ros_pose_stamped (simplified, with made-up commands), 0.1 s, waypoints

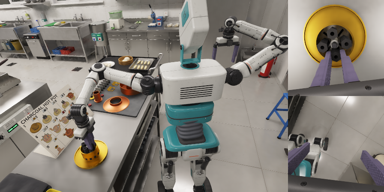R 300 -309 329, 0 0 -100, 0 -100 0, 128. L -114 599 92, 0 0 -100, 95 -31 0, 22. Base. Camera -788 278 859, 82 -1 -57, -7 -99 -8
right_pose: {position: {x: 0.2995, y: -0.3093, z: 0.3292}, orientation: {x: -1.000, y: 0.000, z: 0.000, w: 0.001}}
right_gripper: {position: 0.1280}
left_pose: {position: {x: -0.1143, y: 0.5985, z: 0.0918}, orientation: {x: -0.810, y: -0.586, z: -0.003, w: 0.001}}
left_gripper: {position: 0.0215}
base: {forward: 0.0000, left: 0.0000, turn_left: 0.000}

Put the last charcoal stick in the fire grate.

right_pose: {position: {x: 0.2996, y: -0.3095, z: 0.3294}, orientation: {x: -1.000, y: 0.000, z: 0.000, w: 0.001}}
left_pose: {position: {x: -0.1140, y: 0.5987, z: 0.0912}, orientation: {x: -0.813, y: -0.582, z: -0.003, w: 0.001}}
left_gripper: {position: 0.0285}
base: {forward: -0.0006, left: 0.0000, turn_left: 0.000}
